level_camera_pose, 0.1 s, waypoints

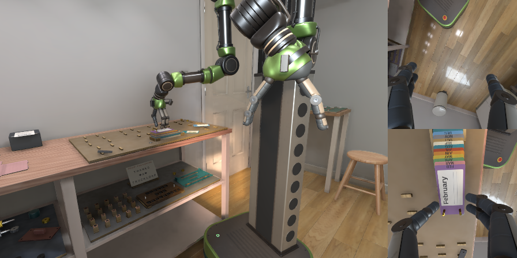R -187 206 1025, 0 100 0, 68 0 -73, 50, tips 0 -34 145, 12 33 146, -12 33 146. L 191 82 423, 0 100 0, 87 0 -48, 126, tips 0 75 145, 12 -74 147, -12 -74 147. Base. Camera 295, -1 22 98, 100 3 0
R453551506500600500568500427050t500500500i500500500m500500500 L548521356500600500587500452126t500500500i500500500m500500500 B500500500

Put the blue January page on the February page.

R454547508500600500575500433048i500500501m500499500 L548520356500600500588500453126
